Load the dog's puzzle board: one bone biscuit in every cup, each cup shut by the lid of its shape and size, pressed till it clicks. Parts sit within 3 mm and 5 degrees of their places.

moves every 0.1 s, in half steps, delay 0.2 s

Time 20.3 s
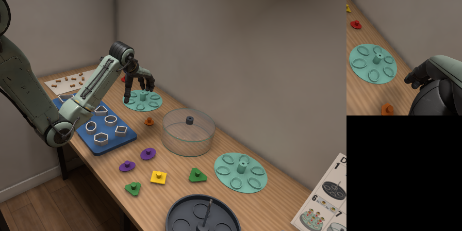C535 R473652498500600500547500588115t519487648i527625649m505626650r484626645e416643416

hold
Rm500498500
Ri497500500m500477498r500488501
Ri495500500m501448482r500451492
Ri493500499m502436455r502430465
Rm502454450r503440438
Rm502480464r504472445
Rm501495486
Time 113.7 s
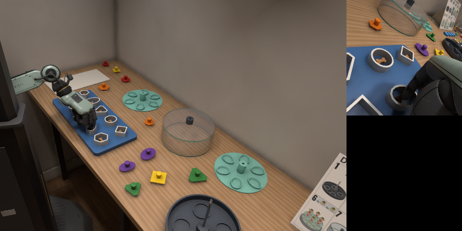C535 R418690484501600500595499468023t520527649i520586650m508552589r487548579e317642442

R500486500
R500474500
R500470500
R500480500
hold
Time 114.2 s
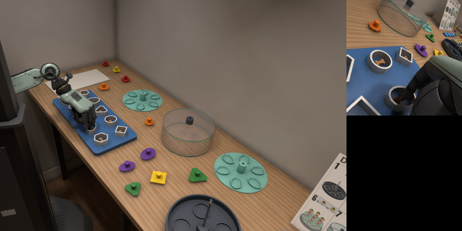C535 R418687484500600500595499468023t520527649i520586650m508552589r487548579e317643442

hold
hold
R500488500
R500474500
R500464500
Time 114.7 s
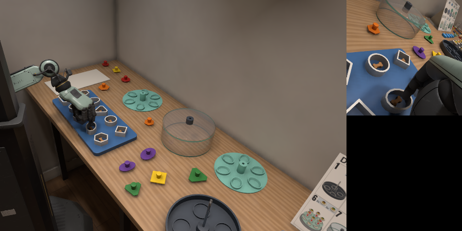C535 R418684484500600500595500468023t520527649i520586650m508552589r487548579e317643442

R500458500
R500464500
R500476500
hold
R500498500
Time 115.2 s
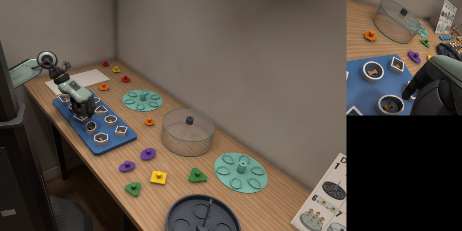C535 R418675484501600500595499468023t520527649i520586650m508552589r487548579e319643443

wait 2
Rt500499500i500502501m499500501
Rt499491502i501509502m499501514
Rt499477502i505525502m498512537
Rt500470500i509533499m498545554
Rt501471496i507524498m498568543
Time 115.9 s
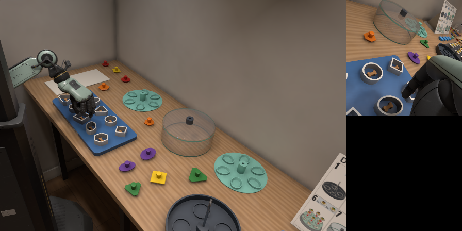C535 R418674484500600500595500468032t519521650i520592651m508552598r487548579e320644444

Rt501481496i506514497m502559521
Ri503506499m503529503
Rm502511500
Ri501502500
Rm500503500
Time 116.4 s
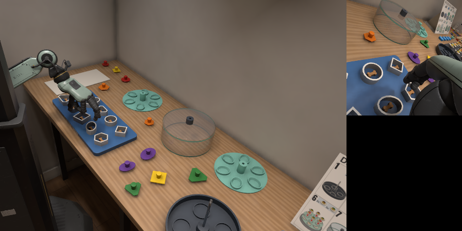C535 R418674484500600500595500468115t520487647i530624649m508622650r487548579e320644444

R509500498500498500500t500509502i500493501m500494500
R525500490500494500500t500512502i500490501m500490500
R546502481500490500500t500514501i500490500m500488500
R566506473500488500500t499511500m500489500
R579506468500486500500t499509500i500495499m500489500
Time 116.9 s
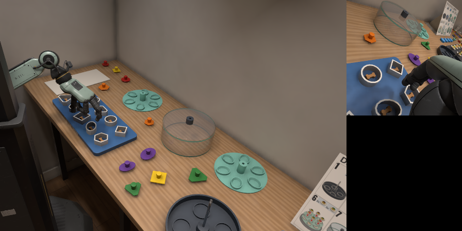C535 R422674483500600500596500472101t520496649i530615652m508618650r487548579e320644446

R589506464500482500500t500509500i500493500m500489500
R595506462499480498500t500510500i500490500m500489500
R598508460499480498500t500510500i501490500m500489500
R597508458499482498500t500509500i501490500m500489500
R598508460500482497500t500509500i500490500m500489500
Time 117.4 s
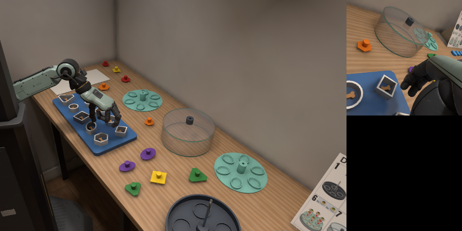C535 R445676473499600500599501487070t519512649i530603650m508600650r487548579e333647458

R598508460500480497500t500509500i500490500m500489500
R598508460499480498500t500509500i500490500m500495500
R597512461499482498500t500508500m500495500
R595516462500482497500t500503500i500494500
R589522464500482497500i500498500m500499500
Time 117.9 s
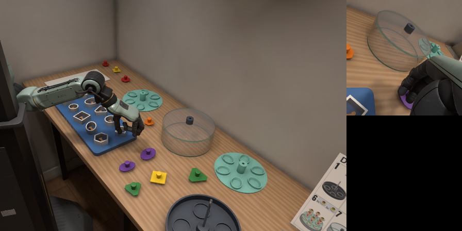C535 R472679462499600500600501506042t519526649i531588650m508585650r487548579e358647460

R575530468499484498500t500505499i499495499m500497499r500500499
R555534479499486498500t500502500i500499500m500499500r500500501
R528532490t500501500i500499500
R509528498499496498500r500500501
hold
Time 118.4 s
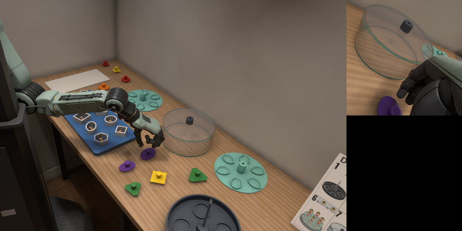C535 R492686454500600500598501521032t519531649i531582650m508582650r487548580e379642455

hold
R500500500
hold
R500504500t500503500i500497500m500497500
R498516501t500506500i500494500m500495500
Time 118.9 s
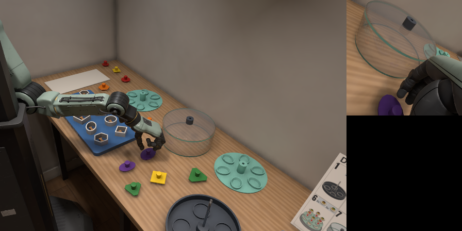C535 R492689454500600499598500522034t519530649i531583650m508582650r487548580e379641455

R497528500i500494500m500495500
R499528498t500505500i500494500m500495500
R500522500t500505500i500494500m500495500
R500512500t500505500i500494500m500495500
Rt500505500i500494500m500495500
